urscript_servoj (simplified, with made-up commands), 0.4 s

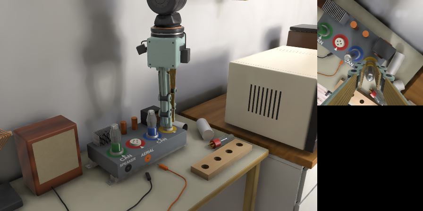R joints -21 55 81 0 45 -8, 887 325 102, 0 0 -100, 48 -87 0, 25. Torso joints 145. Base. Camera 319 905 469, 67 -64 -38, -69 -72 -1
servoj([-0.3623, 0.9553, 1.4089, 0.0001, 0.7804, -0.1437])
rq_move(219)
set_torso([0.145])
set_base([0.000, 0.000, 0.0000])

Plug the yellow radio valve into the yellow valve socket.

servoj([-0.3622, 0.9762, 1.4085, 0.0010, 0.7604, -0.1444])
rq_move(229)
set_base([0.000, 0.000, -0.0001])
